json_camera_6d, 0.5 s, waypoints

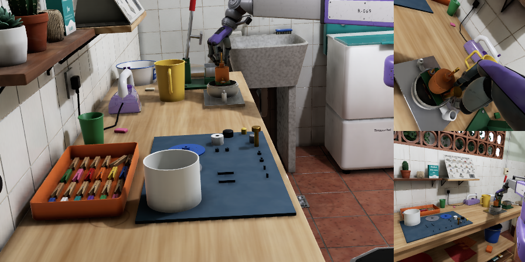R 95 -275 1954, 12 93 35, -89 26 -39, 19, tips 15 30 123, 24 64 123, 6 64 124, -9 31 78, -18 32 70. Base. Camera 513, -6 -95 -32
{"arm": {"position": [0.095, -0.275, 1.954], "rotation": [0.450, 0.266, -0.853, -0.885, 0.259, -0.386], "gripper": 0.019, "thumb": [0.015, 0.030, 0.123], "index": [0.024, 0.064, 0.123], "middle": [0.006, 0.064, 0.124], "ring": [-0.009, 0.031, 0.078], "little": [-0.018, 0.032, 0.070]}, "base": [0.000, 0.000, 0.000]}

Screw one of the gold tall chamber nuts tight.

{"arm": {"position": [0.096, -0.275, 1.956], "rotation": [-0.441, 0.311, -0.842, -0.889, -0.022, 0.458], "gripper": 0.002, "thumb": [0.017, 0.051, 0.115], "index": [0.022, 0.053, 0.121], "middle": [0.006, 0.055, 0.119], "ring": [-0.009, 0.030, 0.072], "little": [-0.016, 0.031, 0.063]}, "base": [0.000, 0.000, 0.000]}
